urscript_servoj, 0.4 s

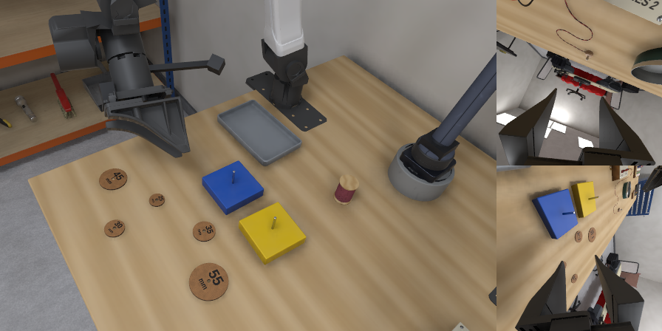R joints -11 13 114 50 38 0, 356 -220 83, 18 77 -61, 7 61 79, 53. L joints -10 -37 149 9 74 4, 355 302 121, 86 -13 -49, 3 98 -20, 75. Camera 543 147 511, -44 -49 -75, -80 59 9
servoj([-0.1915, 0.2192, 1.9963, 0.8700, 0.6565, 0.0012]) # right
rq_move(74) # right
servoj([-0.1811, -0.6497, 2.6018, 0.1567, 1.2847, 0.0658]) # left
rq_move(0) # left

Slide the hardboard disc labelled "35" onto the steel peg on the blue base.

servoj([-0.0011, 0.2744, 1.8783, 0.9104, 0.7085, -0.4852]) # right
rq_move(75) # right
